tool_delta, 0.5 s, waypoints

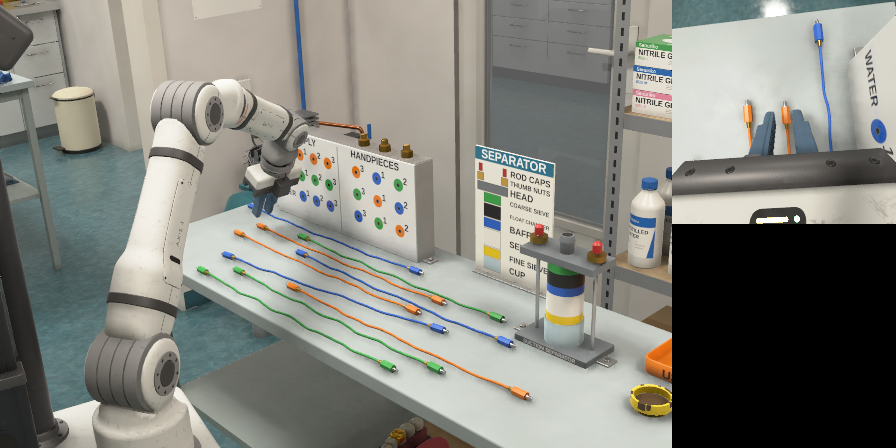R -196 671 1792, -32 87 37, 77 1 64, 20. Base. Camera 722, -2 37 93, 100 6 0

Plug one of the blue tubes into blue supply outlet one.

R484502532500501499500 B500500500
